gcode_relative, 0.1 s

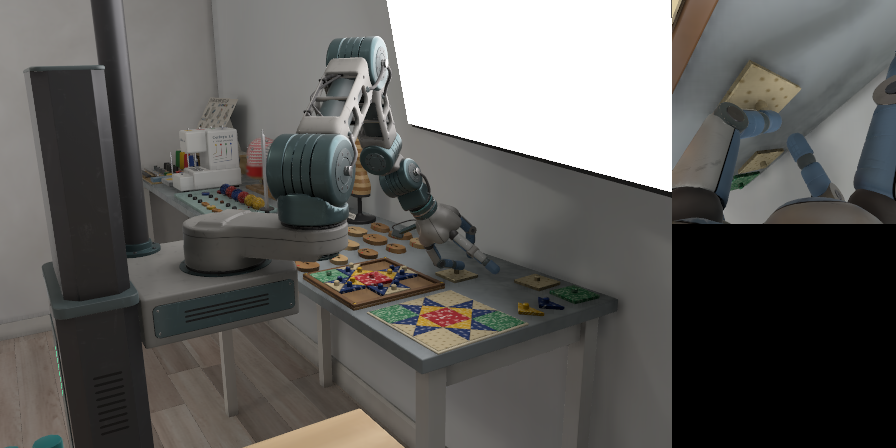R 643 59 43, 63 -7 -77, 77 -8 63, 15, tips 0 -17 157, 124 0 138, 0 18 157, -124 0 138. Base. Camera -245 -963 465, 46 85 -24, 87 -48 -3

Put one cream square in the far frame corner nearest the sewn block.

G91 G1 X-3.3 Y1.4 Z2.1 A0.0 B0.0 C0.0 S19.5
